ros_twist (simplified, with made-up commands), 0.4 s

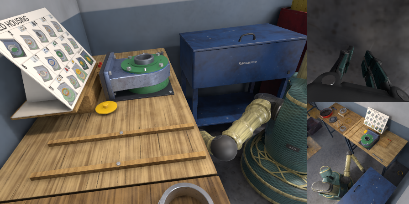R 332 -486 77, 0 0 -100, 53 85 0, 34. Base. Camera 1173 51 1266, -52 -65 -55, -74 67 -9

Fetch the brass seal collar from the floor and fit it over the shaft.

twist: {linear: {x: 0.000, y: 0.000, z: 0.000}, angular: {x: 0.00, y: 0.00, z: 0.00}}
gripper: {position: 0.034}
cmd_vel: {linear: {x: 0.052, y: -0.001}, angular: {z: -0.053}}
